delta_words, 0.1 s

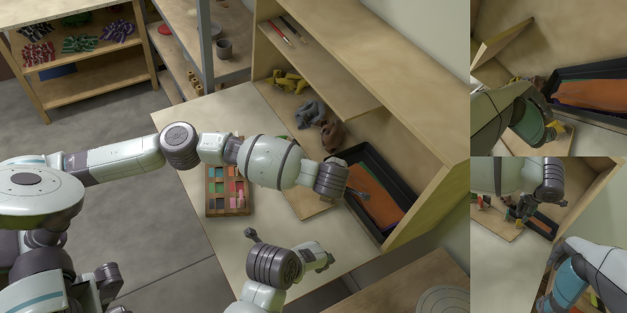R 168 940 339, 0 100 0, 90 0 43, 74, tips 21 10 153, 30 105 154, 5 106 155. L 306 1005 639, 2 100 5, -31 6 -95, 23, tips 22 -37 153, 30 -80 155, 5 -80 154. Base. Camera 1088, 0 80 61, 100 0 0

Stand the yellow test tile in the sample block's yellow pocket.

R right 0t500500500i500500500m500500500 L down 15 tipaway 0t500500500m500500500 B500500500
